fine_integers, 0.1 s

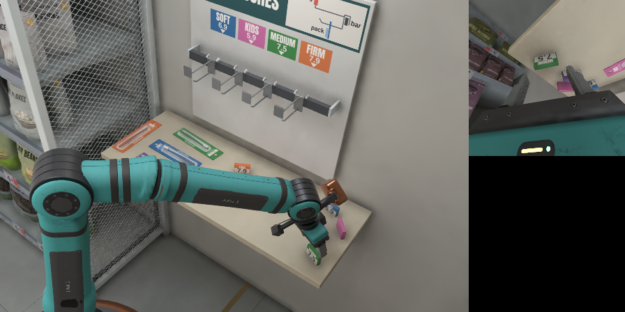R 689 -242 79, 34 -3 -94, 12 99 1, 74. Camera -11 -777 1111, 46 60 -65, 82 -58 4
68856,-24170,7935,1659,27863,-206,7379

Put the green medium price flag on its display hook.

69150,-24266,6699,1681,27838,-227,7379
